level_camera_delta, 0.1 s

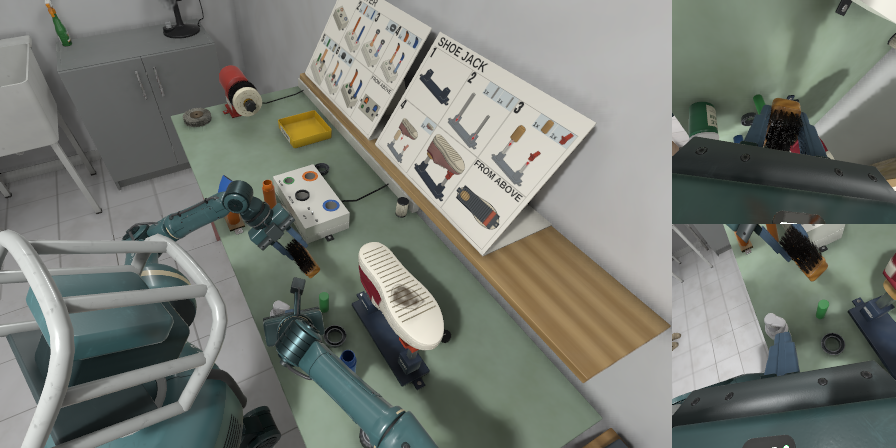R -96 772 461, -18 71 68, 97 1 24, 0. L -100 806 675, 61 78 -11, 72 -49 49, 36. Base. Camera 1749, 0 72 69, 100 0 0

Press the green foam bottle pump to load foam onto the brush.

R469505510501496500501 L528498483511527498490 B500500500
